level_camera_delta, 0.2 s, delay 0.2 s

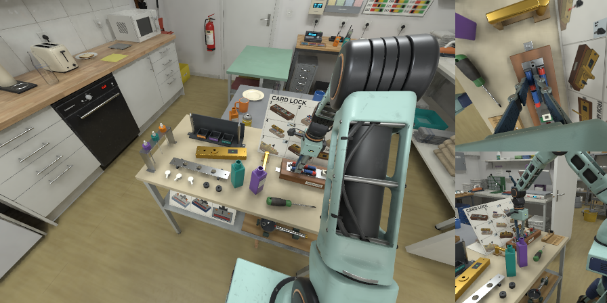R 320 608 473, 0 100 0, 31 0 95, 20. Base. Camera 681, 0 73 68, 100 0 0

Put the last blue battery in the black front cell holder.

R500496499499500500499 B500500500
